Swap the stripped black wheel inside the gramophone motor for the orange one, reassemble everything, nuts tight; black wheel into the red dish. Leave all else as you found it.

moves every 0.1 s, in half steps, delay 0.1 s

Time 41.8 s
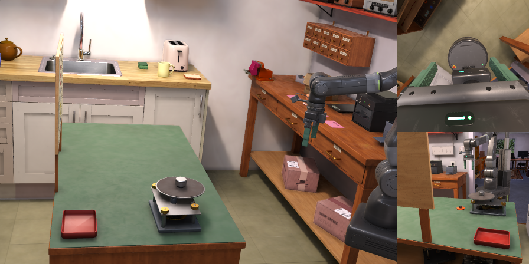C519 R624657712500600500546500589110e705566681

hold
B503501503
B510504511
B519509521
B528514532
B537518541
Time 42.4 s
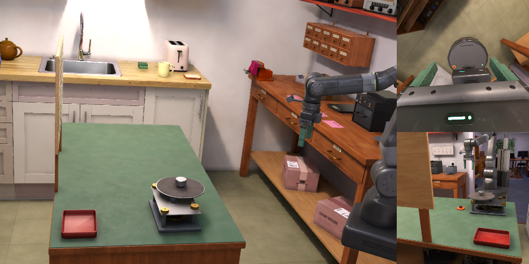C519 R616657708500600500542500591110e700566681

B544521549
B550525556
B554527561
B556529564
B557530566
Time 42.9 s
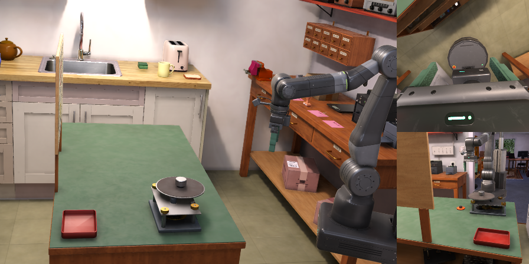C519 R581657686500600500522500598110e671566677

B558530567
B557529565
B554527561
B549525556
B543522549
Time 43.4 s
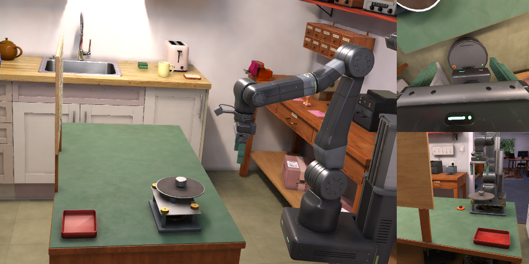C519 R547658651500600500498500600110e636566664

B536518541
B528513532
B520509523
B510505512
hold
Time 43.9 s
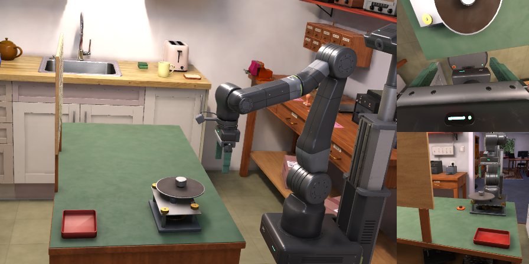C519 R534657629500600500485500599110e618566653

hold
hold
hold
hold
hold
